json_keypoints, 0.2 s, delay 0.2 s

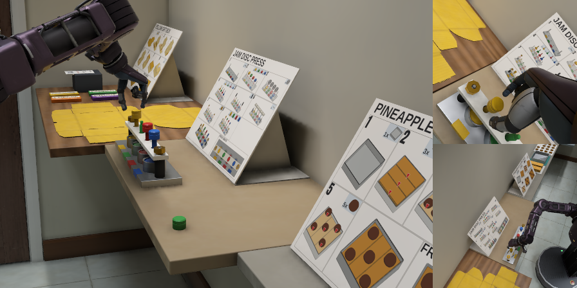R 592 34 131, 0 0 -100, 97 -26 0, 25, tips 12 13 104, 13 65 105, 5 36 59, -9 35 51, -18 33 47. Base. Camera -423 -1148 463, 72 63 -27, 66 -75 1
{"arm": {"points": [592.4, 34.7, 251.3, 570.7, 40.2, 131.3, 614.2, 28.5, 131.4], "thumb": [12.4, 13.1, 104.3], "index": [12.6, 65.3, 105.0], "middle": [5.0, 36.2, 59.1], "ring": [-8.8, 34.5, 51.4], "little": [-18.5, 33.2, 46.9]}, "base": [0.0, 0.0, 0.000]}

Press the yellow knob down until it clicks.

{"arm": {"points": [575.5, 39.5, 245.7, 554.0, 45.0, 125.7, 596.8, 33.5, 125.7], "thumb": [12.7, 13.8, 104.3], "index": [12.6, 66.2, 105.0], "middle": [5.0, 36.4, 61.6], "ring": [-8.7, 34.5, 54.3], "little": [-18.2, 33.2, 47.6]}}
